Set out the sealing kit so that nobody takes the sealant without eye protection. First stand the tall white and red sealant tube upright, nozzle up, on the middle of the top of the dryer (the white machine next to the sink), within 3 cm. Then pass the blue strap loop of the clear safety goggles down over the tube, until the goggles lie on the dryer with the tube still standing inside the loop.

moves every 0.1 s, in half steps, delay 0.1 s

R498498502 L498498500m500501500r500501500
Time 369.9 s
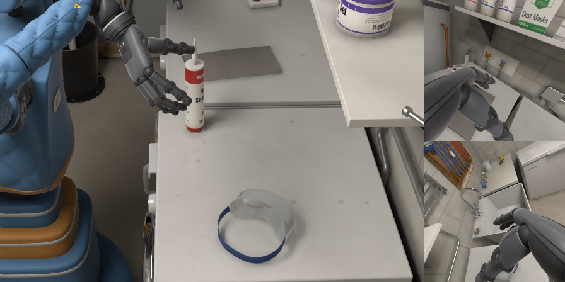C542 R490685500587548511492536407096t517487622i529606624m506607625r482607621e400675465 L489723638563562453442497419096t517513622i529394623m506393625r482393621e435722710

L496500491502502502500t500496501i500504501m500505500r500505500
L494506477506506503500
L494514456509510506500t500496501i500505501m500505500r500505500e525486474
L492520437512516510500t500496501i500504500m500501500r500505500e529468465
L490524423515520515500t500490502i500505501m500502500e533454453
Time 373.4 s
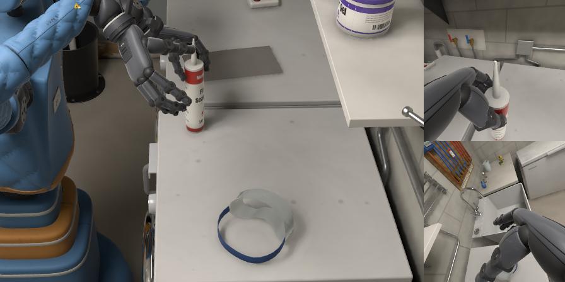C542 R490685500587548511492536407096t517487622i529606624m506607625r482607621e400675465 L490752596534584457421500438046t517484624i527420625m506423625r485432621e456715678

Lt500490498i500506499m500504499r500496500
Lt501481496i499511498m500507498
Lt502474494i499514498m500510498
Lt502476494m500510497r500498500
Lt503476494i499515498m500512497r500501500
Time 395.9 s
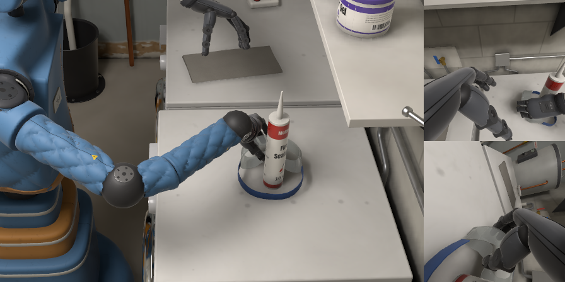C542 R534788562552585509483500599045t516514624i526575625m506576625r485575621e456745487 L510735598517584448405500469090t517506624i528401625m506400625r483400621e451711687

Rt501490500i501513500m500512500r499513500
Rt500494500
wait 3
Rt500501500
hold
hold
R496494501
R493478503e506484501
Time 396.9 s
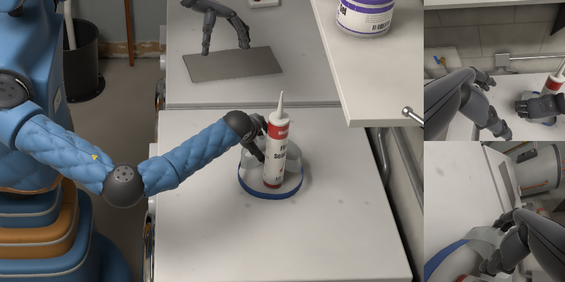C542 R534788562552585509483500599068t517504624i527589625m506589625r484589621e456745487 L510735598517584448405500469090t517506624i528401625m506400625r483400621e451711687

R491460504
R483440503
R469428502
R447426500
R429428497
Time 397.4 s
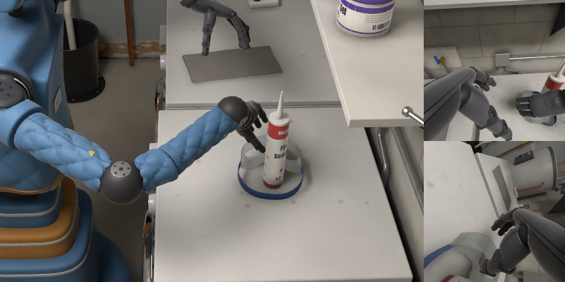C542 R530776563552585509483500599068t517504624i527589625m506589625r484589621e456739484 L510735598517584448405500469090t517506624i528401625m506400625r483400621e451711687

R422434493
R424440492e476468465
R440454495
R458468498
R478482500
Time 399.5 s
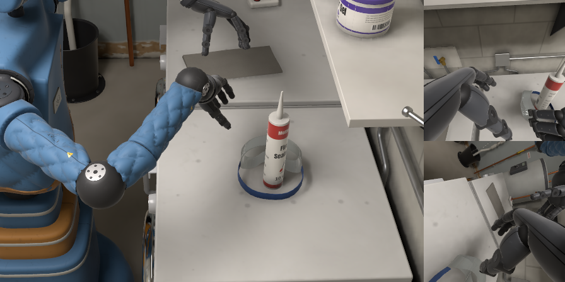C542 R509757561552585509483500599068t517504624i527589625m506589625r484589621e448730472 L510735598517584448405500469090t517506624i528401625m506400625r483400621e451711687

done
